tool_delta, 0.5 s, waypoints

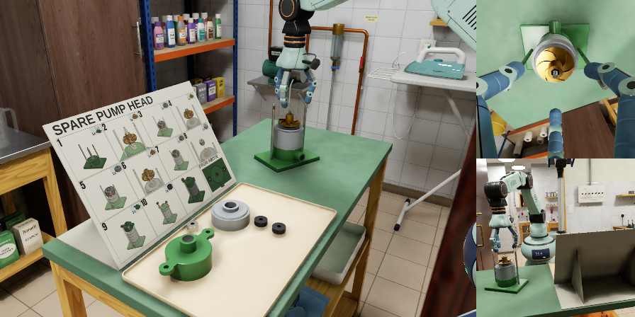R 157 301 1077, 0 100 -1, -100 0 -3, 79, tips 0 -49 147, 40 23 147, -41 23 147. Base. Camera 1296, 0 42 91, 100 -1 0

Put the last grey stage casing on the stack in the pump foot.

R569537470487487494530t500486499i514508499m486508499 B500500500
